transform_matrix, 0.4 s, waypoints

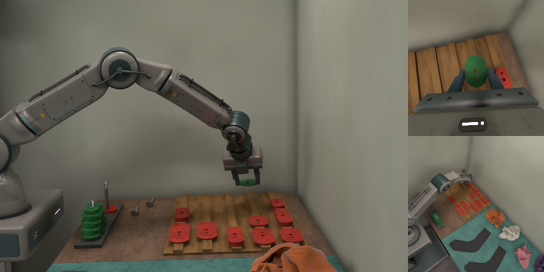R 721 240 89, 17 56 -81, 98 -19 7, 51. Base. Camera 606 -1321 478, -1 99 -16, 100 0 -3
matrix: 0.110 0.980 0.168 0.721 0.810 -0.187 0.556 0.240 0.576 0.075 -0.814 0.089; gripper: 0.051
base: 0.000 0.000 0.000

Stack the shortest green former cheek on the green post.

matrix: 0.030 0.995 0.098 0.593 0.816 -0.081 0.572 0.146 0.577 0.063 -0.815 0.106; gripper: 0.042
